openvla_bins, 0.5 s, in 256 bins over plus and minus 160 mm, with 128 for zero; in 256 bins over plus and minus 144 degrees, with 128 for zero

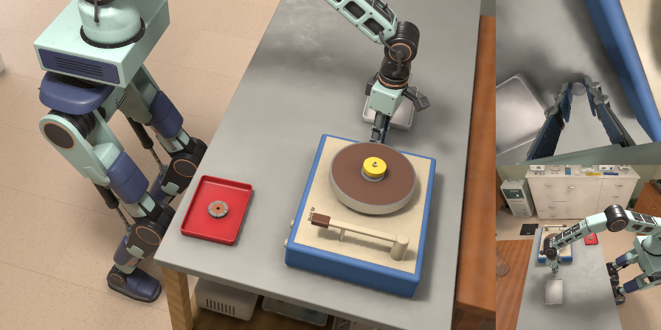R 311 -62 1419, -1 67 74, -52 63 -58, 25. Base. Camera 1822, 1 -66 -75

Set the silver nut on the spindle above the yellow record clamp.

127 96 87 128 128 128 35 128 128 128
